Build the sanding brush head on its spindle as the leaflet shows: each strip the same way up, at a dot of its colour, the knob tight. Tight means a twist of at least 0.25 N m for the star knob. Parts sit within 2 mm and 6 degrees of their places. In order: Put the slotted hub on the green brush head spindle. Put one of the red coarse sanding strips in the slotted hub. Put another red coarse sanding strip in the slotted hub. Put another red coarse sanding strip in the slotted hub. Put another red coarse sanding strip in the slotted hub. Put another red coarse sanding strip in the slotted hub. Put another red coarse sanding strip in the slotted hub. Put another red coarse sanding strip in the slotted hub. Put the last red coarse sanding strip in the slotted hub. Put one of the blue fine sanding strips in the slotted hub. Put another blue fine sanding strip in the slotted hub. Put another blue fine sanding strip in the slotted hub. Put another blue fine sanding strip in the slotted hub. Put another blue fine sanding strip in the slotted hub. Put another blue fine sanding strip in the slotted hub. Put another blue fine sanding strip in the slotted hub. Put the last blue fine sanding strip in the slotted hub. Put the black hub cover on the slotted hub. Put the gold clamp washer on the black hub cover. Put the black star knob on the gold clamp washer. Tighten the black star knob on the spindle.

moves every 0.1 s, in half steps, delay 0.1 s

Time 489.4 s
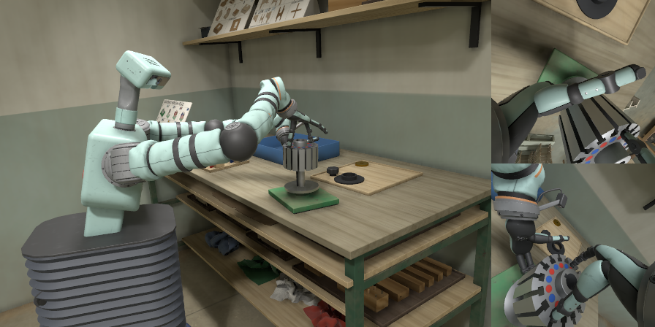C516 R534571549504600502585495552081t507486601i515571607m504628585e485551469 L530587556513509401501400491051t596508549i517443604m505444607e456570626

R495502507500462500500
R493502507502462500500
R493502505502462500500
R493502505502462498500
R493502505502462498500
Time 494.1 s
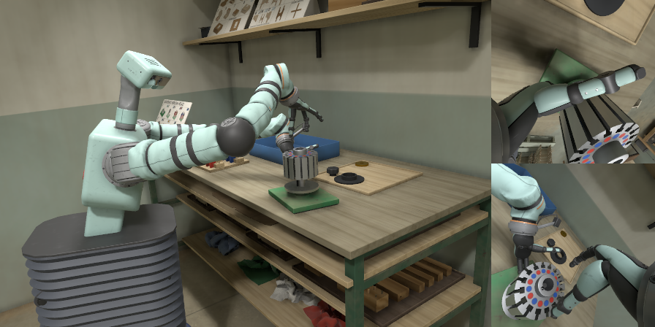C516 R533560545504600503583495556081t508490603i516570607m504628585e483544468 L530594556513509401501400491054t596507550i517441604m505441607e455574627

R498488498500534500500 L496496501
R496492499500522500500 L496494501
R496494499500512498500
hold
hold
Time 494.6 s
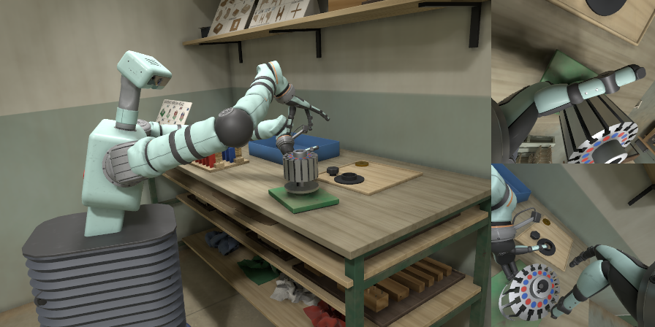C516 R534559545505600502593495535081t508490603i516570607m504628585e482540470 L530595556513509401501400491056t596507550i517439604m505439607e455574627

hold
L494490501
hold
L494490501502500500500
L494490501506500501500
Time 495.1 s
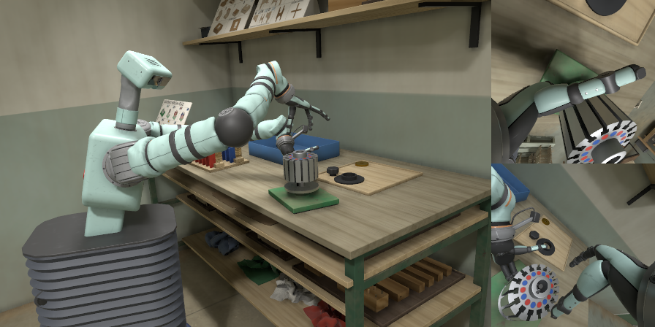C516 R534559545505600502593495535081t508490603i516570607m504628585e482540470 L530595556513509401501400491057t596508550i517438605m505438608e455574627

L494492499513500502500
L493492497518500501500
L493492495525500502500
L493494495527500503500
L493494497529500503500
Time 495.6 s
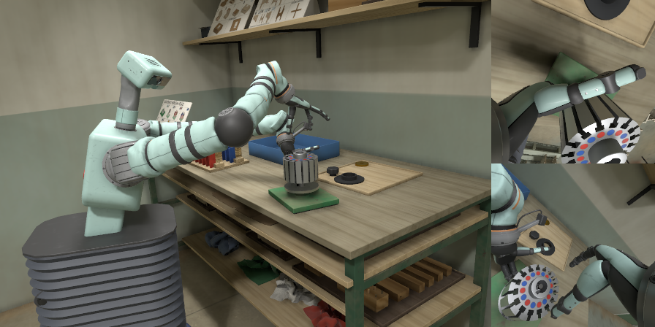C516 R534559545505600502593495535081t508490603i516570607m504628585e482540470 L530595555513526404503403474057t596508550i517437605m505438608e457569624

L493496497529500503500
L496496499527498501500
L496496499525498502500
L494494501522500500500m500509497
R494494501 L492494503518500501500i500508499
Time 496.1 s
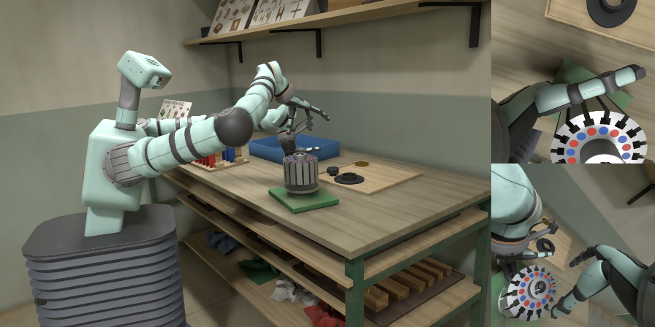C516 R534559545505600502593495535081t508490603i516570607m504628585e482540470 L530597554512549414507413452055t596508550i517438604m505441607e459562615

L491494506
L491494508504500499500
L492496510
L492496512
L492498510
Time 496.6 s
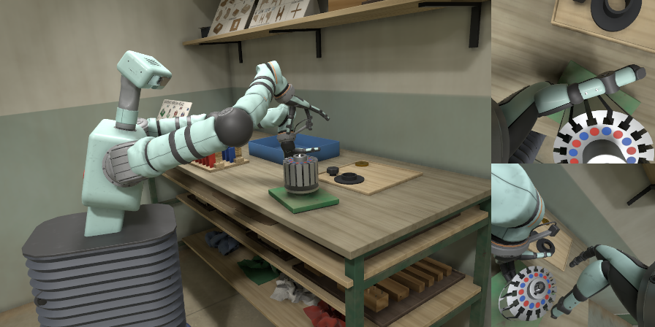C516 R534559545505600502593495535081t508490603i516570607m504628585e482540470 L529598556512554417507416446055t596507550i517438605m505442607e459560614

L492498510m500506498
L492494510
hold
hold
Li500509498m499506498
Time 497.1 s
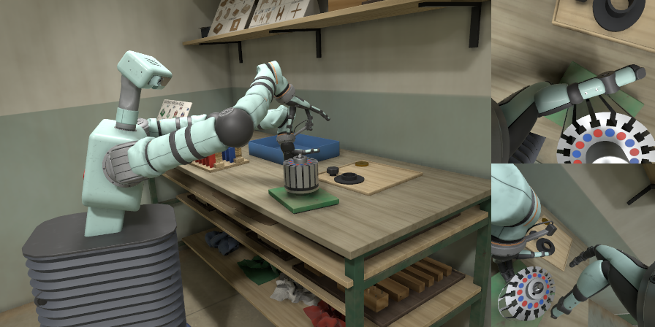C516 R534559545505600502593495535081t508490603i516570607m504628585e482540470 L529600557512554417507416446056t596508549i517437605m505441607e459561616

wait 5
Li500510498m500506497
hold
Lm499506498
hold
Lm499506498
hold
hold
L492490503
L492492503
L494494503
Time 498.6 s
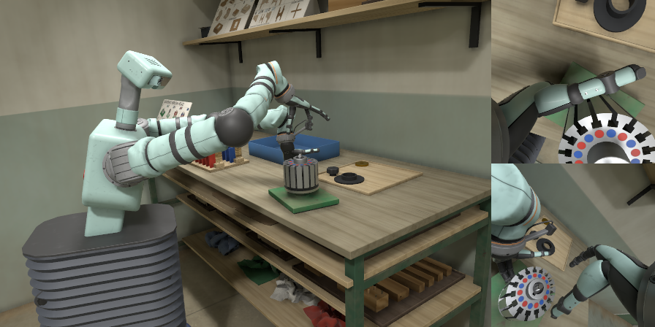C516 R534559545505600502593495535081t508490603i516570607m504628585e482540470 L529600558512554417507416446056t596508549i517438605m505440607e458561617

L494496503i500511498
L496500503
L496502501i500510498
L496502501i500508498m500503499
L498502500i500506498m500501499
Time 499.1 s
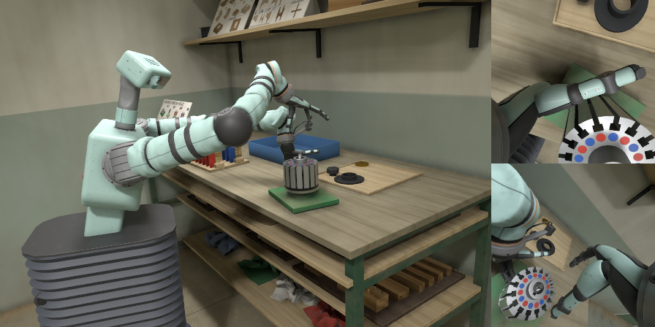C516 R533559545505600502593495535081t508490603i516570607m504628585e482540470 L529601558512555417507416446052t596508550i517441605m505444606e459561616

L498502498i500505499
Li500503499m500498500
Lm500498501
L498500498m500497501
hold
Li500503500
hold
hold
hold
hold
Li500503499m501497501
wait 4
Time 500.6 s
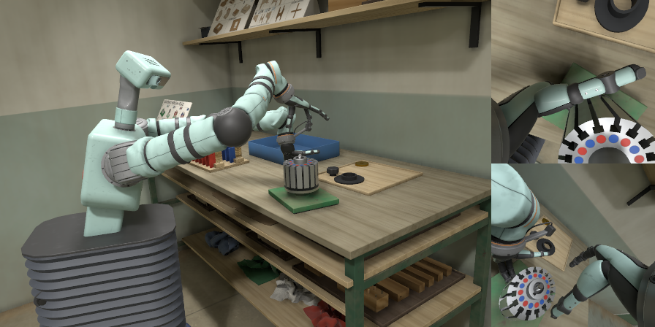C516 R533559545505600502593495535081t508490603i516570607m504628585e483540470 L529601558512555417507416446051t596508549i517442604m504445605e459562616

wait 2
Li500504499
L496500501
hold
L496500503m500496501
L495500505
L495500507
L495500507
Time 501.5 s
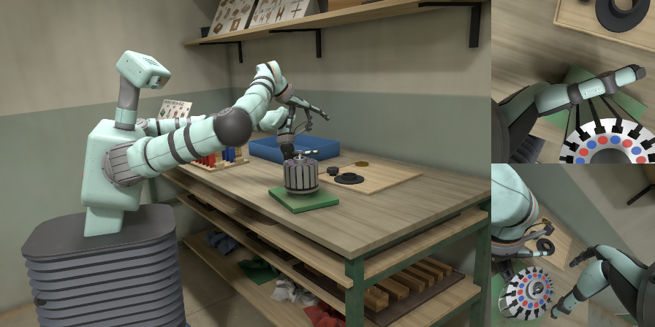C516 R533559545505600502593495535081t508490603i516570607m504628585e483540470 L529601559512555417507416446050t596508550i517443604m505446605e459562617

hold
L495500505
L495500507i499503499
L495500507
L493500507
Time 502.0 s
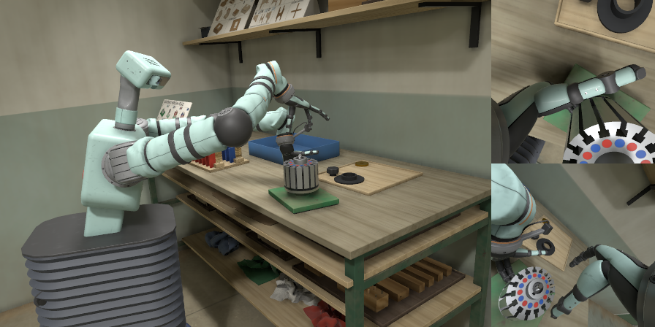C516 R533559545505600502593495535081t508490603i516570607m504628585e483540470 L528602560512554417507416446049t596508550i517445604m505446605e458562618

L493498507i500501500m500495502
L494496503
L497498505m500505499
L495498507m500506499
L493496509
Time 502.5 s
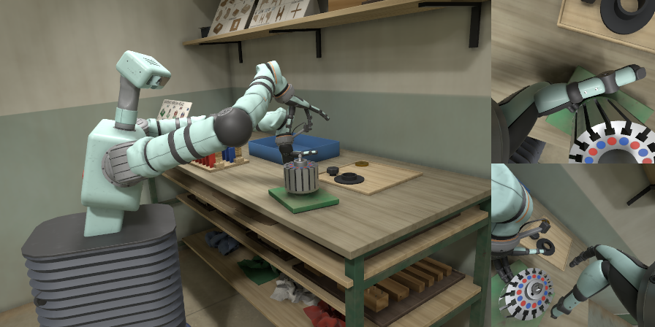C516 R533559545505600502593495535081t508490603i516570607m504628585e483540470 L528602561512555417507416446050t596508549i517446604m505445606e458563620

L492496512
L492494512
L494494513
L495496509
hold
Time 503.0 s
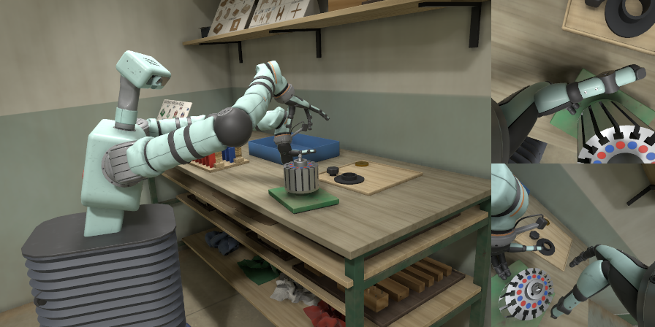C516 R533559545505600502593495535081t508490603i516570607m504628585e482540470 L527602564512555417507416446048t596508550i517446604m505448605e457563623

hold
R490498492500502500500t504505502i501508499m500486512 L493486507504502501500t494503511i501497502m499498500
R484500480t505512502i501506499m500453520 L493476515508506501500t475506534i501500502
R473502462498502502500t504515501i501504498m500452517 L490462524514510500500t450502547
R460506444t502512500 L485450533520514501500t427490543i500503500
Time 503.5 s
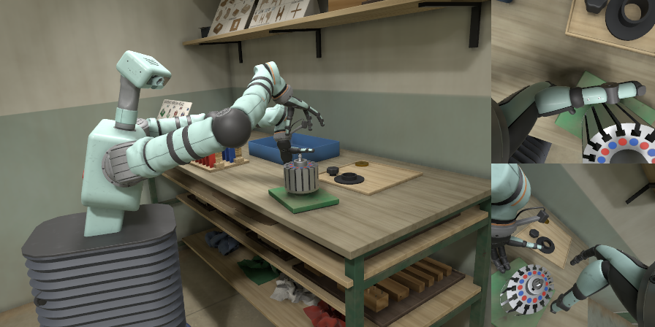C516 R532559541505600502594495534079t511497605i517576606m504601603e482540467 L526599567509558419506419442054t583513570i518444605m504447605e457561623

R449508430500504502500t501504500i500498500 L478450538522518500500t438485525
R444510420500504502500i500497500m500495500 L468456540522524500500i500501500
R443510416499504504500t500501500m500495500 L457466544520528499500t485491501
R443510416499504504500m500495501 L448474550518528499500t496490500
R443510416498504502500t500502500m500495500 L437474558522530496500t499490500
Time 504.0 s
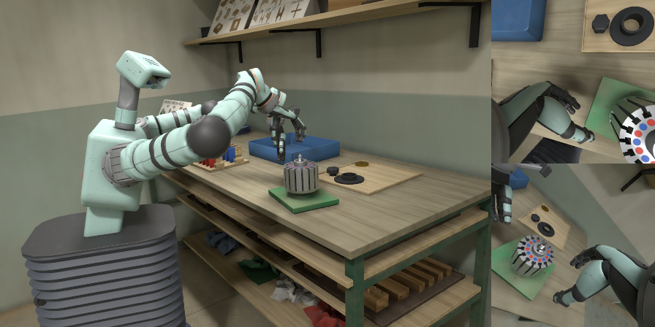C516 R517564518503600502595496531056t513505605i517572605m504575605e467540442 L516588579492575434490433426037t513496605i518447606m504446605e453550631

R441510417497506505500t500502500i500497500m500498500 L426472564524532496500t500489500
R441510415t500509500i500493500m500497500 L422472564523532494500t500488500
R443510416498504502500t500502500i500498500m500499500 L422472564523532494500t500486500
R449508426499504504500t500499500i500503500 L422472566523536492500t500495499i500502499m500501499
R457506438499504504500 L422472566523544490500t501487497i499509497m500504498
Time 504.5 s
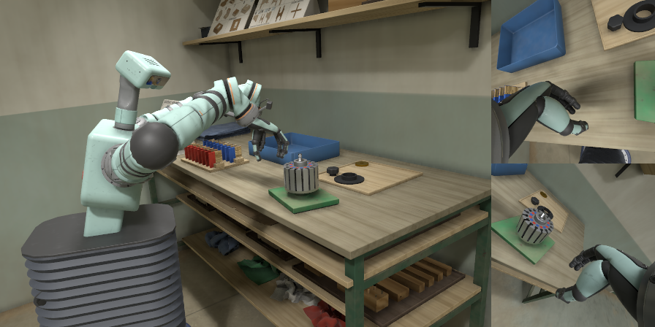C516 R504567496502600500596498527047t513510605i517568605m504572605e447539427 L496582595481587455465451420021t512481605i518447606m504446605e444543646

R471504458 L422472566522552488500t500495500i500499500m500499500e442502565
R482502477i500501500 L424474564520558486500t501492499i500503500m500501500e436512566
R490498490 L429476559516560485500t501487496i500506498m500503499e432518563
L431476557514562485500t500499500i500499500m500500501
L432478554511564484500t499504501i500495501m500498501
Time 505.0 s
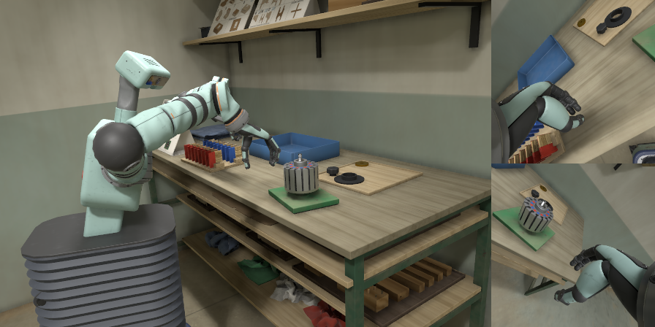C516 R498569488500600500597500526052t513507605i517572605m504572605e432537422 L476576613479596483422473443004t514468602i518454604m504449604e425543664

L434478552507564483500
L434478554505562483500i500496501
L434478554503560483500e364512538
L443482546502550486500
L455486534500536488500
